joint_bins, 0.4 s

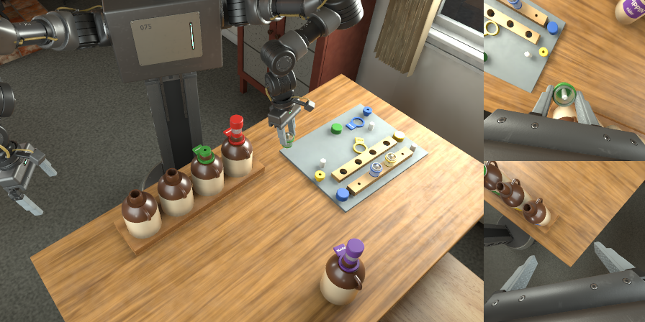R joints 127 39 -133 73 -69 42 -131, 602 -394 389, 6 25 -97, 97 -26 0, 110. L joints 118 39 -122 127 -73 -2 30, 468 307 258, 18 13 -98, 60 -80 0, 41. Torso joints 760. Base. Camera 1334 -84 1234, -63 17 -76, 26 96 0

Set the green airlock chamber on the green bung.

128 128 128 128 128 128 128 255 139 65 141 131 141 150 193 81 127 128 128 128
